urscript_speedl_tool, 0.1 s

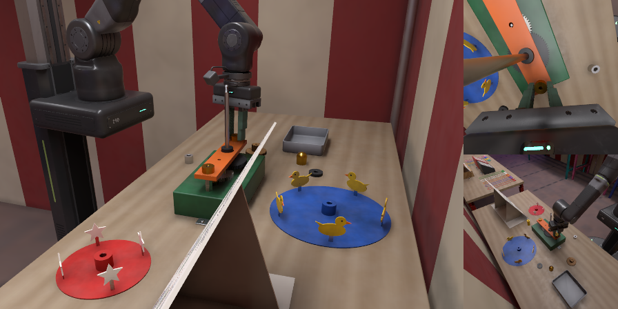R 8 311 900, -3 100 -7, -80 2 61, 24. Base. Camera 426, 0 38 93, 100 1 0

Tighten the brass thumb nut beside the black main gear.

speedl(in_tool([0.000, -0.001, 0.004, 0.02, -0.02, 0.17]), a=5)
rq_move(255)
set_base([0.000, 0.000, 0.00])
